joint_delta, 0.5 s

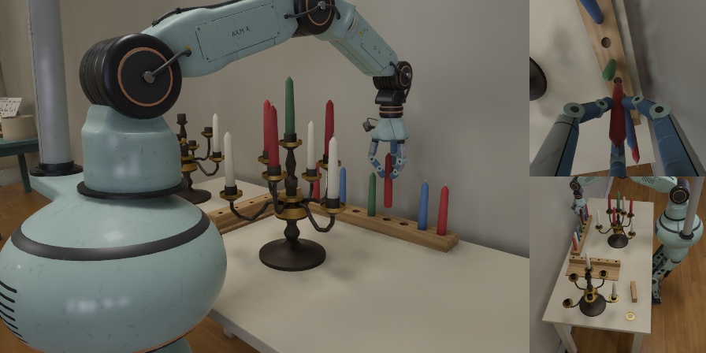R joints 5 62 54 0 60 42, 664 -56 884, 0 -1 -100, 69 -72 1, 14, tips 0 -15 146, 14 7 146, -12 7 146. Torso joints 313. Base. Camera -298 -591 1172, 66 70 -26, 72 -69 -3

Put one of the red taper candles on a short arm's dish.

R500469503500528490486t500510495i486492492m514492491 B500500500
